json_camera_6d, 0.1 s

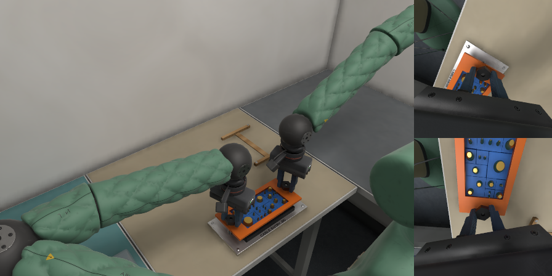R 239 143 1095, 2 79 62, -82 -34 45, 28. L 67 221 993, 2 79 61, -82 -34 46, 32. Camera 1653, -1 -79 -61
{"right": {"position": [0.239, 0.143, 1.095], "rotation": [-0.565, 0.516, -0.643, -0.825, -0.339, 0.453], "gripper": 0.028}, "left": {"position": [0.067, 0.221, 0.993], "rotation": [-0.571, 0.508, -0.646, -0.821, -0.338, 0.460], "gripper": 0.032}}

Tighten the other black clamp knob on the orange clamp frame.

{"right": {"position": [0.239, 0.143, 1.095], "rotation": [-0.565, 0.516, -0.644, -0.825, -0.338, 0.453], "gripper": 0.040}, "left": {"position": [0.066, 0.222, 0.992], "rotation": [-0.569, 0.509, -0.647, -0.823, -0.336, 0.459], "gripper": 0.040}}
